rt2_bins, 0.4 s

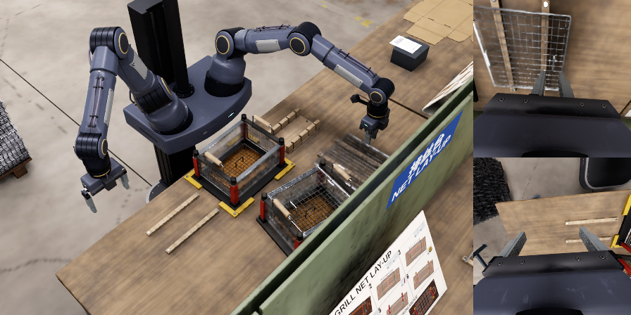R 286 -559 219, 0 0 -100, 0 100 0, 110. L 665 286 90, 0 0 -100, 0 100 0, 25. Base. Camera 1244 -926 1430, -48 46 -75, 71 70 -4

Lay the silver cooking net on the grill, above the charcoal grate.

0 128 128 128 128 128 128 0 127 129 100 128 128 128 196 128 128 128
